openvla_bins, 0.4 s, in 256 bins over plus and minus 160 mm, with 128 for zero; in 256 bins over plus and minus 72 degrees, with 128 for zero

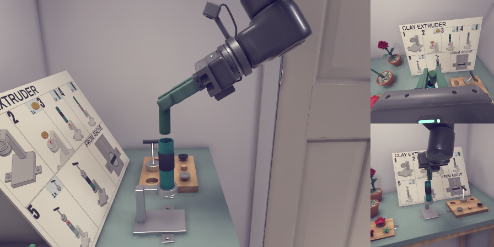R -34 -40 506, -85 50 17, 1 -32 95, 19. Camera 367, 0 -95 -31

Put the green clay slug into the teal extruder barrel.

130 132 122 127 128 128 31
